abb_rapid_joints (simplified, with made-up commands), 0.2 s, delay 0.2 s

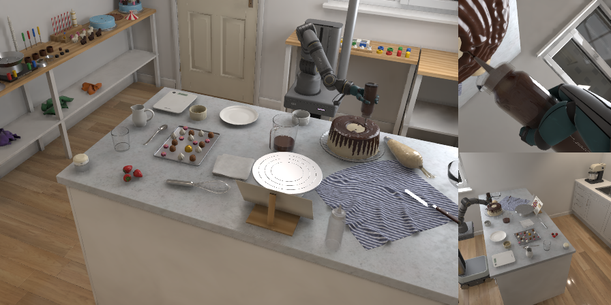R joints 14 29 49 105 -76 -42 -47, 491 380 248, 77 64 -4, -64 77 0, 23, tips 13 22 103, 18 61 103, 3 54 103. Torso joints 577. Base. Camera 2326 477 1162, -76 -32 -57, -39 92 1
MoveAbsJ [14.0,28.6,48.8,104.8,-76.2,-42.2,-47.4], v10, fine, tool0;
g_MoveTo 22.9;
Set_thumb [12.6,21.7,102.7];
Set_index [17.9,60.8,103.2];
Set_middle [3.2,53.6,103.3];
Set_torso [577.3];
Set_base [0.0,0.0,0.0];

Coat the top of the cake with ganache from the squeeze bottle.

MoveAbsJ [13.3,29.3,48.6,103.8,-76.6,-41.7,-47.0], v20, fine, tool0;
g_MoveTo 7.6;
Set_thumb [15.4,50.0,91.8];
Set_index [17.3,46.0,100.4];
Set_middle [4.2,47.1,100.6];
Set_base [0.1,0.1,0.0];
